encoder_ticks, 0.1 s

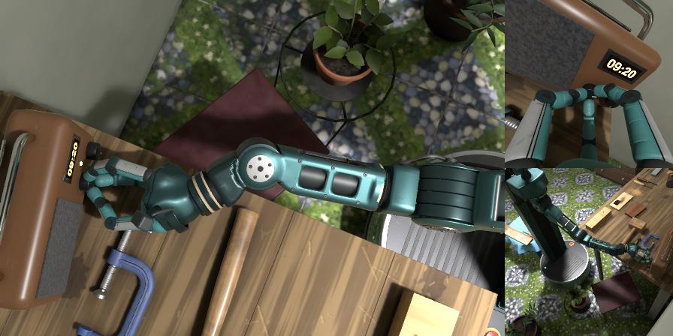R joints -12 44 53 70 -42 31, 804 221 58, 96 18 -23, 18 -98 -6, 14, tips 0 -12 148, 15 9 151, -13 8 151. Torso joints 443. Camera 571 227 822, 4 -15 -99, -92 -38 2
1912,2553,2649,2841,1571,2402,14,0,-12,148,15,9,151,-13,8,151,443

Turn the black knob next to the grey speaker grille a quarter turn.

1908,2555,2612,2980,1626,2366,0,0,-1,142,-8,-5,136,7,-4,137,443
